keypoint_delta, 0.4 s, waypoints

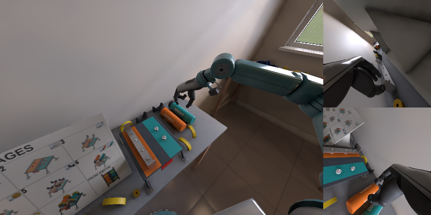R 99 335 387, 0 100 0, -89 0 46, 20, tips 15 23 124, 15 71 125, 6 43 74. L -556 483 149, 20 93 31, -78 34 -53, 22, tips 15 -28 124, 21 -66 126, 4 -65 125. Base. Head -15 43. Camera 1328, 0 68 73, 100 0 0

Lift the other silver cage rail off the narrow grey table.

R499500501497501500506501497t500500499i499501500m500500499 L500529502507497505493503495t501489497i500509498m500504499 B500500500
